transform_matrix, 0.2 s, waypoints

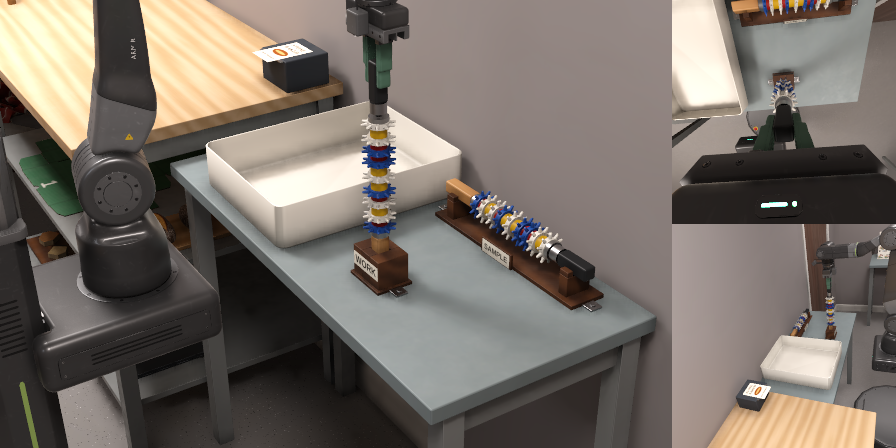R 455 -157 370, 0 0 -100, -2 -100 0, 24. Base. Camera -380 -1478 979, 43 76 -49, 86 -51 -4
matrix: 1.000 -0.016 -0.004 0.455 -0.016 -1.000 -0.002 -0.157 -0.004 0.002 -1.000 0.370; gripper: 0.024
base: 0.000 0.000 0.000

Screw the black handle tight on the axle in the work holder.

matrix: 1.000 -0.008 -0.006 0.455 -0.008 -1.000 -0.002 -0.156 -0.006 0.002 -1.000 0.369; gripper: 0.040
